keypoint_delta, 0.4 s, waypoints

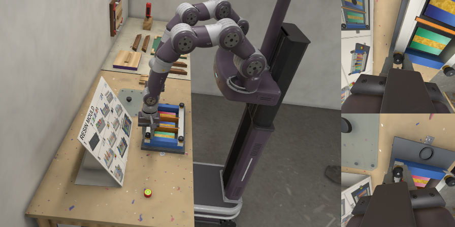R -3 843 1152, 0 100 0, 94 0 35, 26. L -15 844 885, 0 100 0, 100 0 7, 25. Base. Camera 922, 7 62 78, 99 -11 0

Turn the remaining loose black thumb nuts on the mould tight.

R501499500501500512498500488 L500500501496500489506500510 B500501499
